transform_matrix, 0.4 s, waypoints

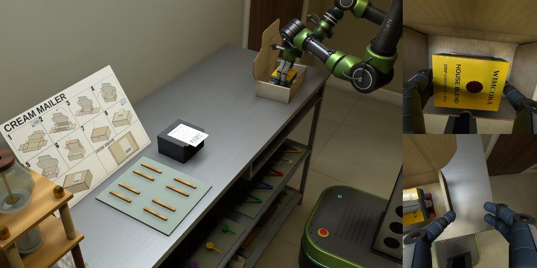R 424 -147 137, 40 -20 -89, -14 -98 15, 48, tips 0 -33 146, 12 32 146, -12 32 146. L 469 2 62, 14 2 -99, 3 -100 -1, 96, tips 0 57 146, 12 -57 147, -12 -56 147. Base. Camera -14 1488 891, 41 -69 -59, -86 -51 0
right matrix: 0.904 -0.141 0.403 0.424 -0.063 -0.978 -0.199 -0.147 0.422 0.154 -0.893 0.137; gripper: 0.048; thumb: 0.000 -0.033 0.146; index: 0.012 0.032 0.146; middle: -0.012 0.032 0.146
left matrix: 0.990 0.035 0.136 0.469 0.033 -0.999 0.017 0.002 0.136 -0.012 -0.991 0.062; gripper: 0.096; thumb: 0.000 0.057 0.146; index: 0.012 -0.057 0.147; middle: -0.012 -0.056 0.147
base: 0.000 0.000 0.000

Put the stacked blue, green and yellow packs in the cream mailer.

right matrix: 0.904 -0.141 0.403 0.424 -0.063 -0.978 -0.199 -0.147 0.423 0.154 -0.893 0.137; gripper: 0.049; thumb: 0.000 -0.034 0.146
left matrix: 0.990 0.037 0.137 0.470 0.036 -0.999 0.010 0.003 0.138 -0.005 -0.990 0.031; gripper: 0.081; thumb: 0.000 0.053 0.146; index: 0.012 -0.053 0.147; middle: -0.012 -0.053 0.147
